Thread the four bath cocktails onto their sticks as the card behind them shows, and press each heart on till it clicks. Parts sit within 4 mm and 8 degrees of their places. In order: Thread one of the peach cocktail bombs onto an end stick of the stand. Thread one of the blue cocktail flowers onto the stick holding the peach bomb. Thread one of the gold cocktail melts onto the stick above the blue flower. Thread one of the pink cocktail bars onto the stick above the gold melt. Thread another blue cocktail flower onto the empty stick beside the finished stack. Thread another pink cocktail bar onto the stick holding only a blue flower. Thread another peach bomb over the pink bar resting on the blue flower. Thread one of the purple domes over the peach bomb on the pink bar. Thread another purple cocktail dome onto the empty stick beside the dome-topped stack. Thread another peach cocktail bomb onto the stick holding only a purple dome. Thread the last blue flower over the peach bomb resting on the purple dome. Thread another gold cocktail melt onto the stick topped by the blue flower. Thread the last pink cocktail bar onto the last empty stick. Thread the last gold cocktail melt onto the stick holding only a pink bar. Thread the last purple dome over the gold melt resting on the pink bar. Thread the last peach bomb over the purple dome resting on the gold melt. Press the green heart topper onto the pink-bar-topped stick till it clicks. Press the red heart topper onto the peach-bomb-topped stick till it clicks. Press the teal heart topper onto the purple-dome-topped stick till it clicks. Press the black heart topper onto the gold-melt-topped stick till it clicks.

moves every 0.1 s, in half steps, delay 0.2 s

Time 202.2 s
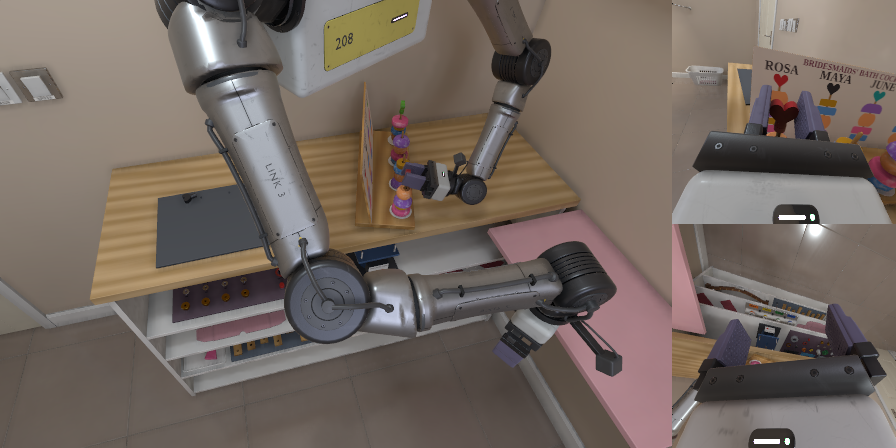C550 R582655314500600500427500432094e500607307 L549670433403478508508500600031e614610466

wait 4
L500496500
hold
hold
L500496500
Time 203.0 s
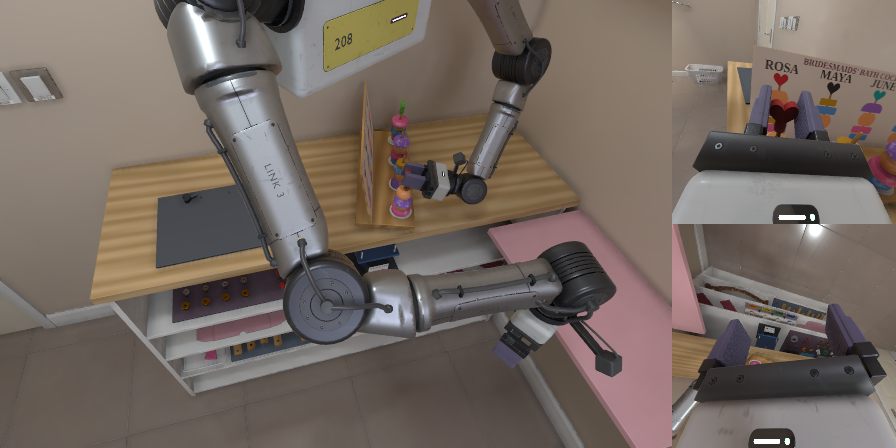C550 R582655313500600500427500432094e500607307 L549670433403479508508500600031e614610466

hold
hold
hold
hold
L500498500500498500515
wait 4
L500502500
